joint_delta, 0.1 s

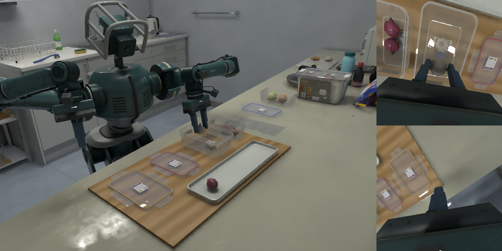R joints 136 64 -109 107 -78 95 50, 443 -322 171, 30 -5 -95, -14 -99 0, 0. L joints 108 39 -90 113 96 -94 -95, 431 132 81, 20 4 -98, 20 -98 1, 43. Torso joints 248. Base. Camera 1276 -529 569, -74 53 -41, 59 81 -4

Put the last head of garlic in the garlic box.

L468504483519462526513496 B500500500
